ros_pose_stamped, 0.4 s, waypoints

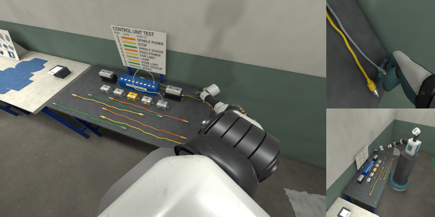R 283 -740 -2, -15 -16 -98, 74 -67 0, 2, tips 17 34 105, 19 59 107, 6 44 63, -10 41 57, -21 40 52. Base. Head -40 55. Camera 45 -54 730, 44 -37 -82, -65 -76 0
pose: {position: {x: 0.2826, y: -0.7400, z: -0.0016}, orientation: {x: 0.910, y: 0.401, z: -0.101, w: 0.043}}
gripper: {position: 0.0020}
thumb: {thumb_x: 0.0168, thumb_y: 0.0345, thumb_z: 0.1053}
index: {index_x: 0.0192, index_y: 0.0586, index_z: 0.1075}
middle: {middle_x: 0.0062, middle_y: 0.0444, middle_z: 0.0630}
ring: {ring_x: -0.0102, ring_y: 0.0410, ring_z: 0.0568}
little: {little_x: -0.0215, little_y: 0.0404, little_z: 0.0518}
base: {forward: 0.0000, left: 0.0000, turn_left: 0.000}
head: {pan: -0.707, tilt: 0.959}

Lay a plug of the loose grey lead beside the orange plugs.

pose: {position: {x: 0.2809, y: -0.7446, z: 0.0160}, orientation: {x: 0.877, y: 0.443, z: -0.169, w: 0.074}}
gripper: {position: 0.0000}
thumb: {thumb_x: 0.0198, thumb_y: 0.0498, thumb_z: 0.0965}
index: {index_x: 0.0213, index_y: 0.0427, index_z: 0.0975}
middle: {middle_x: 0.0063, middle_y: 0.0445, middle_z: 0.0628}
ring: {ring_x: -0.0101, ring_y: 0.0429, ring_z: 0.0558}
little: {little_x: -0.0214, little_y: 0.0414, little_z: 0.0508}
base: {forward: 0.0002, left: 0.0000, turn_left: 0.000}
head: {pan: -0.704, tilt: 0.959}
